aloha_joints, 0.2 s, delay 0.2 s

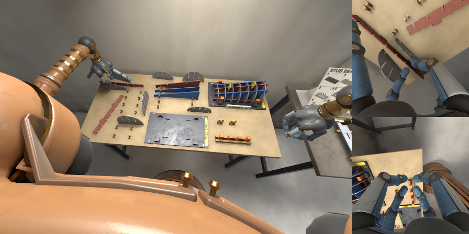R joints 85 66 -91 121 69 -101 -107, 521 -443 219, 0 0 -100, -78 63 0, 29, tips 0 -25 179, 24 0 179, 0 24 179, -24 0 179. L joints 78 63 -86 78 62 -84 11, 638 672 106, 7 1 -100, -98 -21 -7, 14, tips 0 17 179, 146 0 158, 0 -17 179, -146 0 157. Torso joints 482. Base. Head 17 62. Camera 97 20 868, 45 14 -88, 29 -96 0
[1.360, 1.104, -1.496, 1.356, 1.085, -1.471, 0.200, 0.07, 0.000, 0.017, 0.179, 0.146, 0.000, 0.158, 0.000, -0.017, 0.179, -0.146, 0.000, 0.157, 1.478, 1.148, -1.587, 2.115, 1.196, -1.768, -1.860, 0.15, 0.000, -0.025, 0.179, 0.024, 0.000, 0.179, 0.000, 0.024, 0.179, -0.024, 0.000, 0.179, 0.482, 0.000, 0.000, 0.000, 0.297, 1.075]

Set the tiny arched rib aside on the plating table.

[1.360, 1.094, -1.500, 1.349, 1.075, -1.459, 0.192, 0.07, 0.000, 0.016, 0.179, 0.147, 0.000, 0.157, 0.000, -0.017, 0.179, -0.147, 0.000, 0.158, 1.477, 1.148, -1.587, 2.114, 1.196, -1.768, -1.860, 0.15, 0.000, -0.025, 0.178, 0.024, 0.000, 0.179, 0.000, 0.023, 0.178, -0.023, 0.000, 0.178, 0.482, 0.000, 0.000, 0.000, 0.296, 1.075]
